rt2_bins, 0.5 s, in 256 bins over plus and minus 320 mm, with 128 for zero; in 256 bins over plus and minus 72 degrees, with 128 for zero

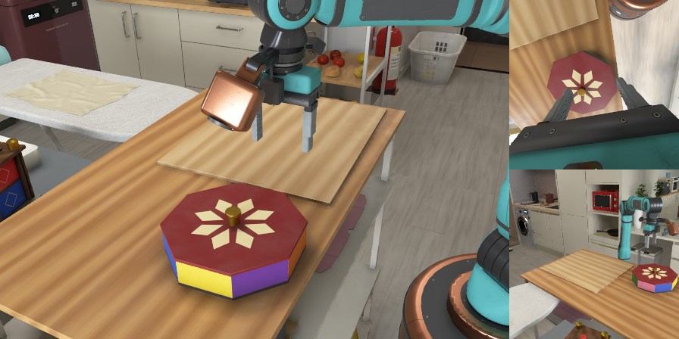R 527 428 205, 0 0 -100, -99 11 0, 80. Base. Camera 288 1107 579, 34 -79 -52, -93 -38 -2

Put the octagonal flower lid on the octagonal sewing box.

1 128 128 128 128 128 128 70 128 128 128
